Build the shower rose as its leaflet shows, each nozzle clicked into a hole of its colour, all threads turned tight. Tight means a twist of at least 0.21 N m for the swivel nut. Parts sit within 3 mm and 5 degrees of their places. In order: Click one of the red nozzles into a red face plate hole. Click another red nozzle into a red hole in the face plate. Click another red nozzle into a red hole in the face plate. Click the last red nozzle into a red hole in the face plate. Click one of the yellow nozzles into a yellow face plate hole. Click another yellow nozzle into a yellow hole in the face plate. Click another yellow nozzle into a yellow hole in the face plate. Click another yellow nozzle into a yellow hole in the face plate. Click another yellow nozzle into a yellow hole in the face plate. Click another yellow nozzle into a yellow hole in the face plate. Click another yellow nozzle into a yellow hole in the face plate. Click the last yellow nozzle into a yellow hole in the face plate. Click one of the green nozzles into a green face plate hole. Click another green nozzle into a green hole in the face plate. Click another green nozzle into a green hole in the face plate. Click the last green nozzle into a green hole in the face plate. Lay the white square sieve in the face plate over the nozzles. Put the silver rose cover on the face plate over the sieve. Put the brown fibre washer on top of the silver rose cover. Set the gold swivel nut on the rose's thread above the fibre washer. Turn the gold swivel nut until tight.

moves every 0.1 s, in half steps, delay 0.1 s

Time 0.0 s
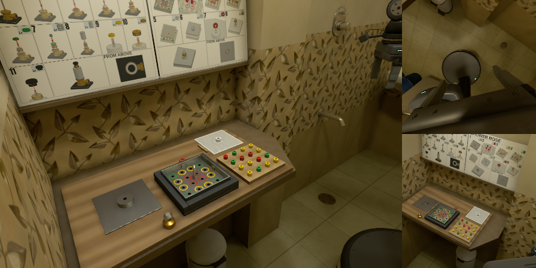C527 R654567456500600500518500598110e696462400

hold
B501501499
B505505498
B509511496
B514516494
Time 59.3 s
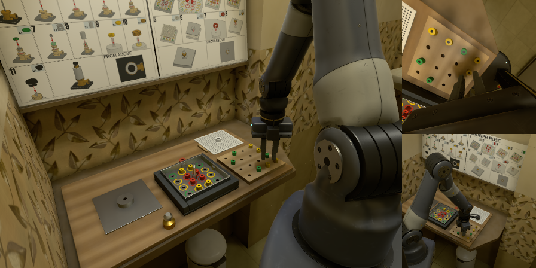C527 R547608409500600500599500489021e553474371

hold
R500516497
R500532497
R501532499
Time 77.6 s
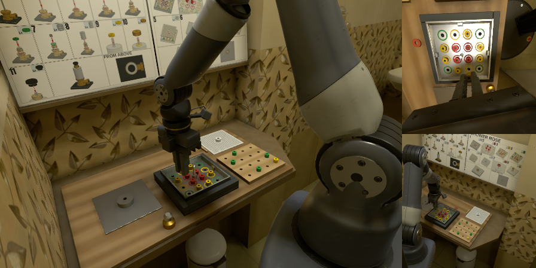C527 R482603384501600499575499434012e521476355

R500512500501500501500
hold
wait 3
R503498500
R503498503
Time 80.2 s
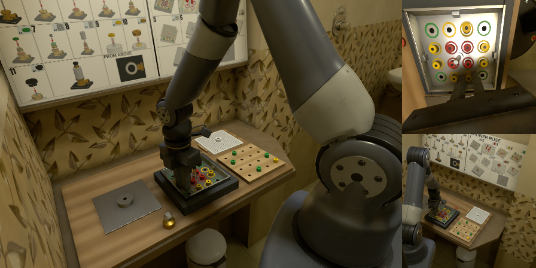C527 R482612384500600500575500434021e515480359

R500484500
R501456501
R517436508
R545434519
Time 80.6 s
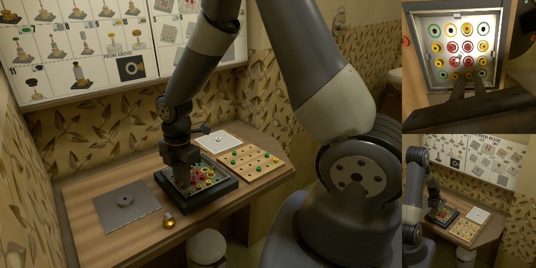C527 R482606384500600500575500434021e521476356

R569450528
R588474534
R595492538
R598498541
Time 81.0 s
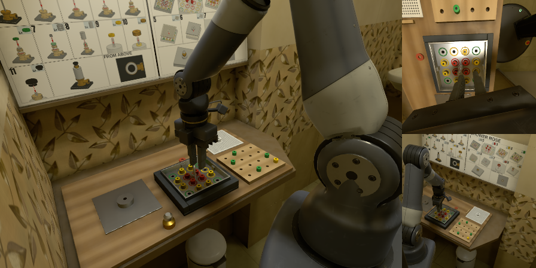C527 R498598390500600500575500434021e534470355

R597500540
R595500541
R598500541
R598500541
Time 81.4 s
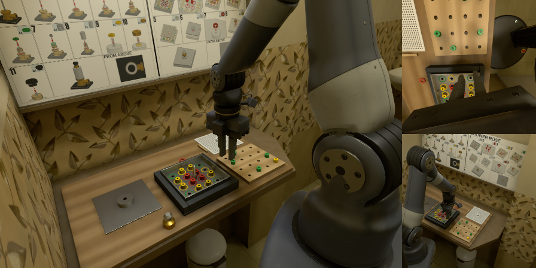C527 R519597399500600500575500434021e544469358

R598502541
R597504543
R595512541
R592524538
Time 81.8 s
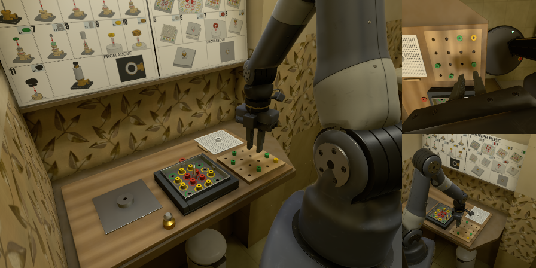C527 R541598408500600500575500434021e553470363

R576538532
R549550521
R523542510
R507520504500500500500
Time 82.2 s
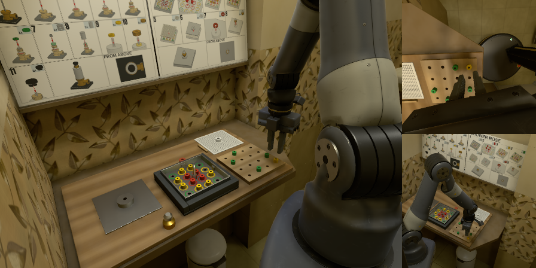C527 R555607414500600500575500434021e557475373

hold
hold
hold
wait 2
R499500499
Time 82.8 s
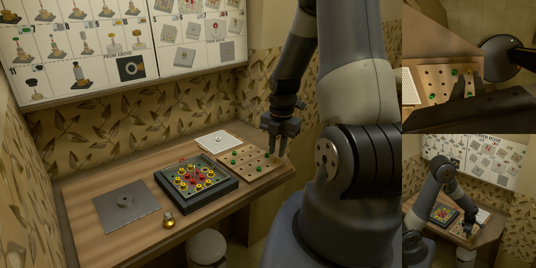C527 R555608414500600500575500434021e557475374

hold
hold
hold
R500516497
R501532499
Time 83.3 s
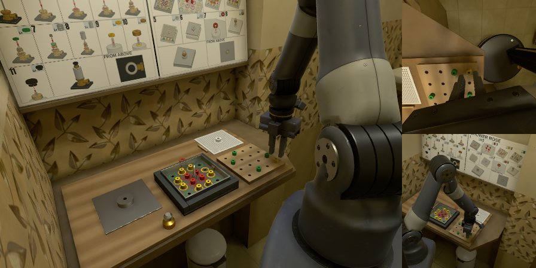C527 R555608414500600500575500434021e557476375

R500530500
R500520500
R500510500
hold
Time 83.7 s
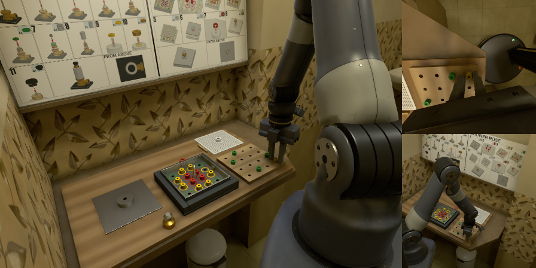C527 R555614414500600500575500434021e557479379

hold
R500498500500500500479
hold
R500500497
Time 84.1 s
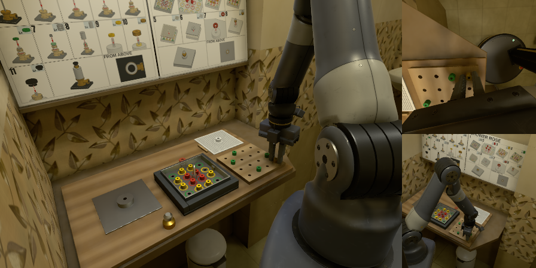C527 R555614414500600500575500434014e557479379

R500500497
hold
R500500500
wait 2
R500472500
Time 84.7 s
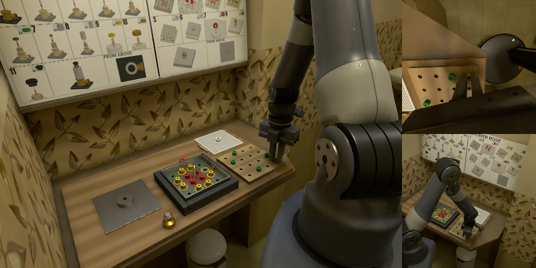C527 R555614414500600500575500434012e557479379

R494448500
R469444493
R436452487
R413472483
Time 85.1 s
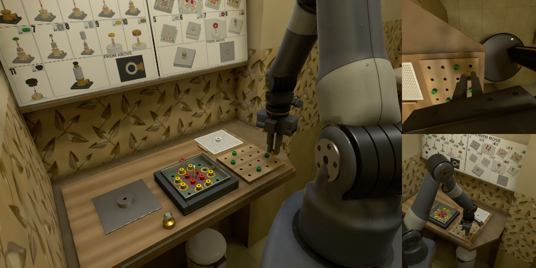C527 R548603413500600500575500434012e554473369

R404490480
R403498482
R402500483
R403502482
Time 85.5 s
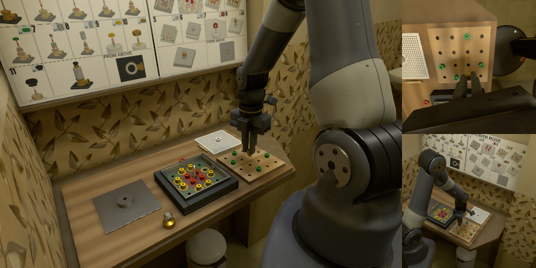C527 R527602409500600500575500434012e544473366

R401502480500500500500
R400500482
R403502482
R421510485
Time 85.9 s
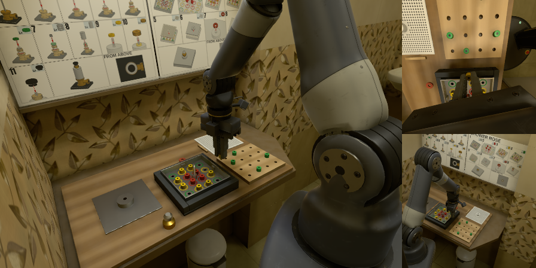C527 R505602405501600500575499434012e533475365

R444516490
R470510494
hold
hold
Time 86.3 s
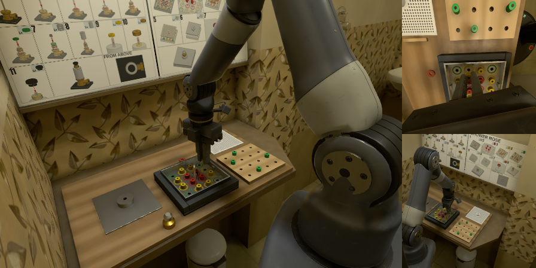C527 R497604403500600500575499434012e528477365

R503500500
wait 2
R503500500
R504500501
hold
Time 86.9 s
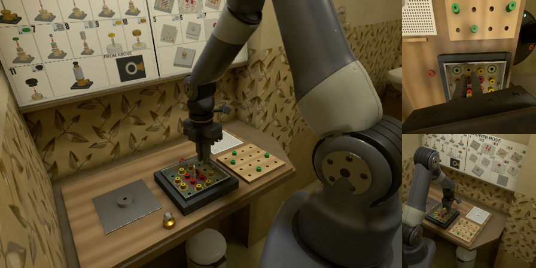C527 R497605403500600500575500434012e528477366

hold
R500498500
hold
R500508500
R500522500
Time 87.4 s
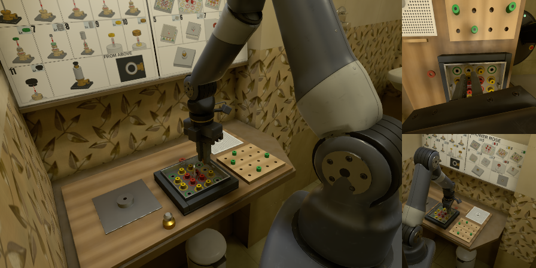C527 R497605403500600500575500434012e528478366

R501530501
R503528500
R501526499
R501528499
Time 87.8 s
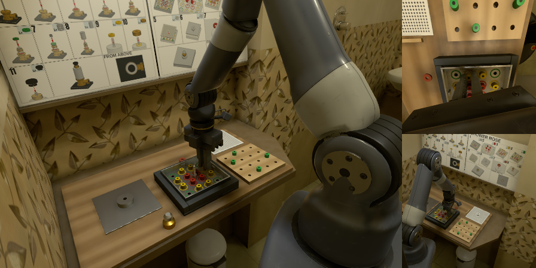C527 R497611404500600500575500434012e525480369

R501526499
R501514499
R501502499
hold
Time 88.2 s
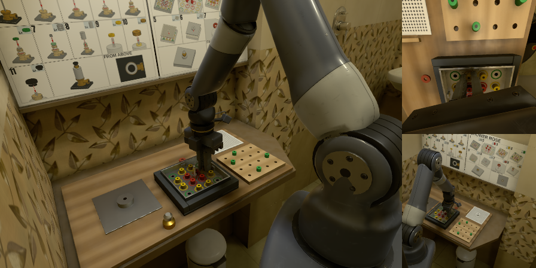C527 R497612404500600500575500434013e525481370

hold
R503502500500500500510
R503502500500500500508
hold
hold
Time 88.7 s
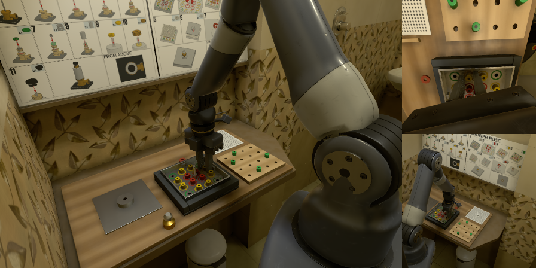C527 R498612404500600500575500434021e525481370

R500482500
R500456500
R514452505500492500500
R539474517500480500500
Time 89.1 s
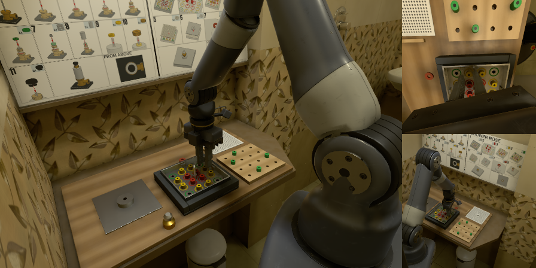C527 R499606404500600500576500435021e528478366

R558494526500470500500
R564500528500466500500
R562500527500468500500
R562500527500468500500
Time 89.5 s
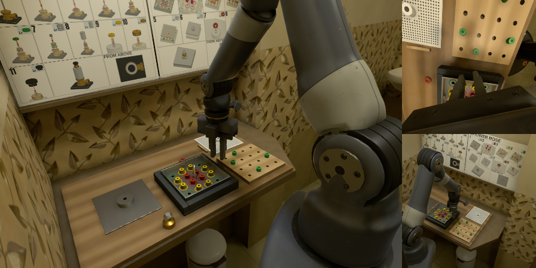C527 R512605410500600500589500455021e535476369

R555506523500470500500
R539516517500478500500
R523518510500486500500
R510510504
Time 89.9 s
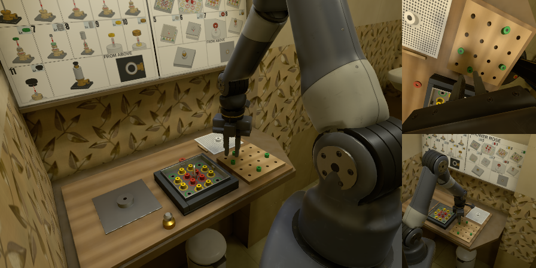C527 R521608414499600500596500471021e539478373

hold
hold
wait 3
R499498499
hold
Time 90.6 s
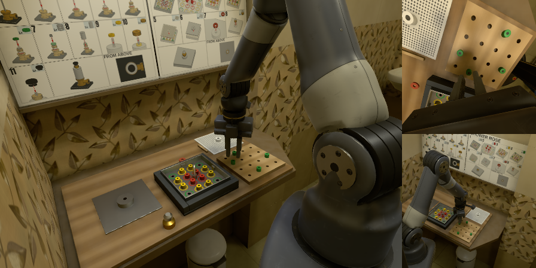C527 R521608414500600500596500471021e539478373

hold
hold
R501518499
R501534499
R500532500
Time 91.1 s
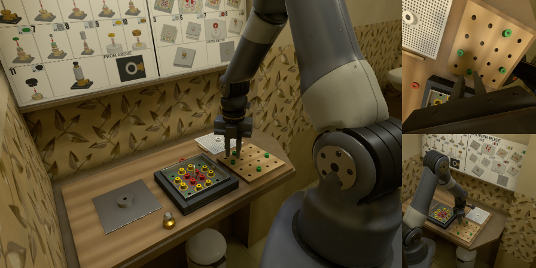C527 R521611414500600500596500471021e538480376

R500520500
R500510500
hold
hold
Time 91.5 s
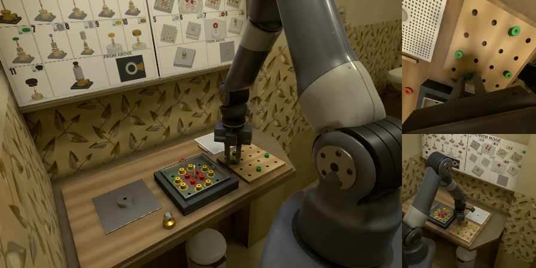C527 R520615414500600500596500471021e537482378

R501498499500500500479
hold
hold
hold
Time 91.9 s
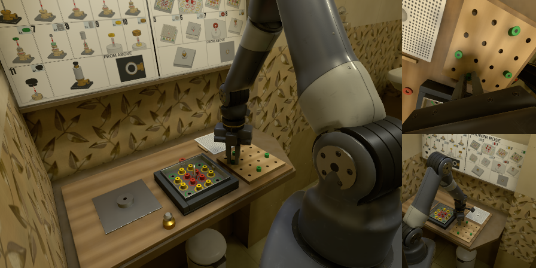C527 R521614414500600500596500471013e537481378

hold
hold
R500472500
R496446499
R468442487500498500500
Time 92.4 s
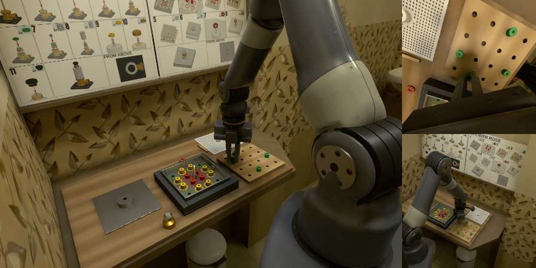C527 R520609414500600500596500471013e538478374

R435454476500496500500
R412472468500494500500
R405490464500494500500
R401500463500496500500
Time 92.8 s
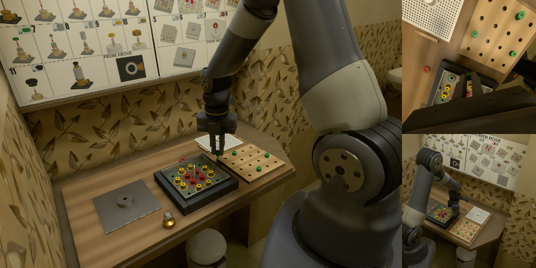C527 R503602407500600500597500475013e532476366

R402500465500496500500
R401500463499494501500
R405502464499494501500
R421510471
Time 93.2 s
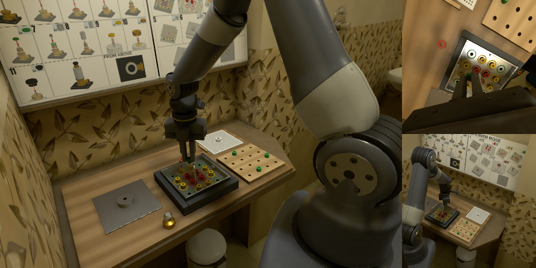C527 R481602400501600500598499479013e520479363

R443514480500498503500
R471510490500498503500
hold
R501498499500500500500
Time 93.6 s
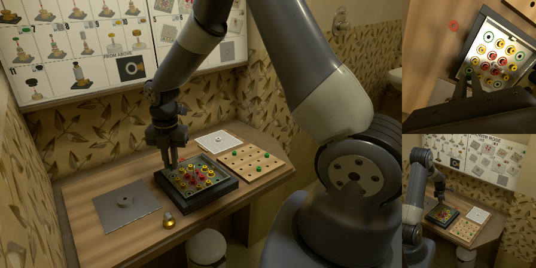C527 R473605397500600500598500480013e515482362

hold
hold
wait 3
R503500503
hold
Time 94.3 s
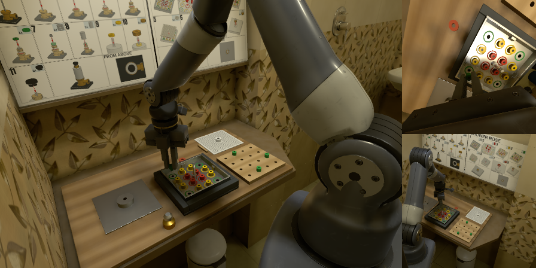C527 R473605397500600500598500480013e516482362

R503498500
R501498499
hold
R501508499
R501522499
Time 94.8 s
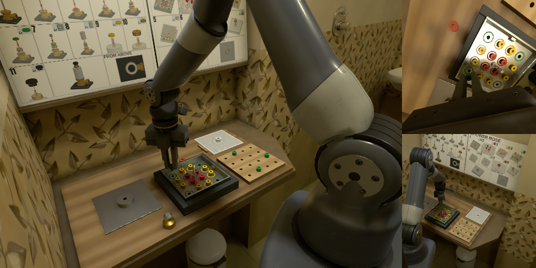C527 R473605397500600500598500480013e515482363

R501532499
R503530497
R501526499
R501528499
